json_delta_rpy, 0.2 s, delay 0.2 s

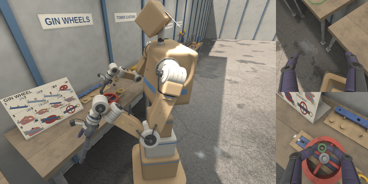R 465 -202 134, 56 -4 -83, -7 -100 0, 19, tips 0 -18 145, 0 17 146. L 462 375 163, 51 19 -84, 34 -94 0, 126, tips 0 75 146, 0 -74 147. Base. Camera 208 788 678, -5 -86 -51, -100 8 -4

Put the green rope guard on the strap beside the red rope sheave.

{"right": {"grip": 0.03}, "base": {"forward": 1.6, "left": -27.1, "turn_left": 6.5}}
